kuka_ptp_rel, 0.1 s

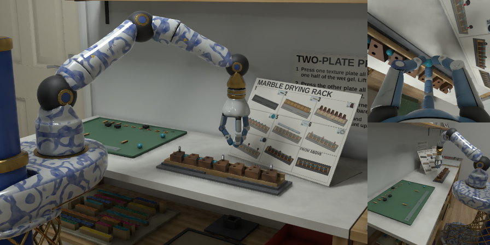R joints 16 53 -41 78 37 63 19, 490 -354 98, 0 1 -100, 16 -99 -1, 15, tips 0 -15 147, 14 8 147, -14 8 147. Torso joints 533. Base. Camera -942 -1125 597, 80 54 -26, 56 -83 -1

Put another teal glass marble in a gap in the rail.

PTP_REL {A1 3.46, A2 0.99, A3 0.44, A4 -2.42, A5 -0.10, A6 0.67, A7 -2.28}
GRIP(0.4)
